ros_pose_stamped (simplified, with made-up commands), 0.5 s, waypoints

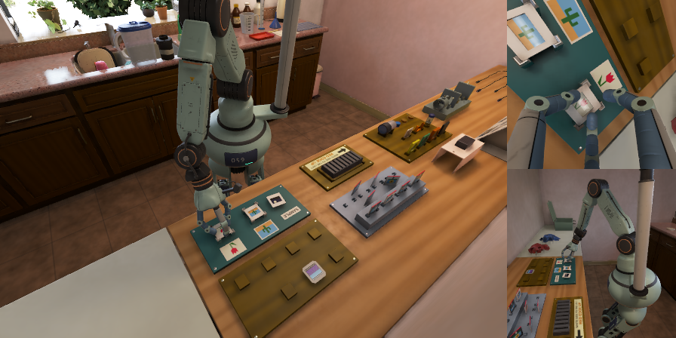R 453 -125 36, 41 22 -88, 74 -65 18, 38, tips 0 -28 146, 24 14 147, -22 14 145. Base. Camera 904 -124 694, -72 15 -68, 20 98 1
pose: {position: {x: 0.4530, y: -0.1251, z: 0.0357}, orientation: {x: -0.876, y: -0.417, z: -0.242, w: 0.011}}
gripper: {position: 0.0383}
thumb: {thumb_x: 0.0000, thumb_y: -0.0275, thumb_z: 0.1461}
index: {index_x: 0.0243, index_y: 0.0142, index_z: 0.1466}
middle: {middle_x: -0.0217, middle_y: 0.0139, middle_z: 0.1451}
base: {forward: 0.0000, left: 0.0000, turn_left: 0.000}

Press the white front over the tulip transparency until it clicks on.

pose: {position: {x: 0.4535, y: -0.1248, z: 0.0214}, orientation: {x: -0.876, y: -0.418, z: -0.241, w: 0.011}}
gripper: {position: 0.0442}
thumb: {thumb_x: 0.0000, thumb_y: -0.0302, thumb_z: 0.1475}
index: {index_x: 0.0246, index_y: 0.0147, index_z: 0.1465}
middle: {middle_x: -0.0283, middle_y: 0.0146, middle_z: 0.1484}
base: {forward: 0.0002, left: -0.0001, turn_left: 0.000}
